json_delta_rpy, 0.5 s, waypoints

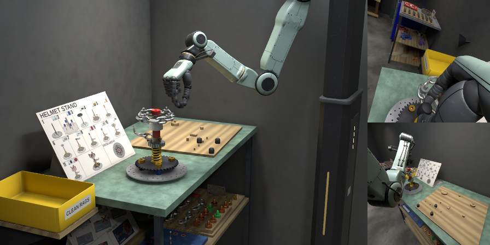R 384 444 281, -14 10 -99, 34 94 4, 8, tips 19 37 148, 21 74 150, 8 54 76, -13 52 68. Camera -607 2163 763, 48 -84 -27, -87 -49 0

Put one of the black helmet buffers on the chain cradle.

{"arm": {"position": {"x": 12.1, "y": 67.4, "z": 7.4}, "rotation": {"roll": -0.1, "pitch": 0.3, "yaw": -0.1}, "grip": 0.00, "thumb": {"thumb_x": 3.0, "thumb_y": 14.0, "thumb_z": -3.0}, "index": {"index_x": 1.9, "index_y": -13.2, "index_z": -3.9}, "middle": {"middle_x": 0.0, "middle_y": -0.2, "middle_z": 0.2}, "ring": {"ring_x": 0.0, "ring_y": 0.1, "ring_z": 0.0}}}
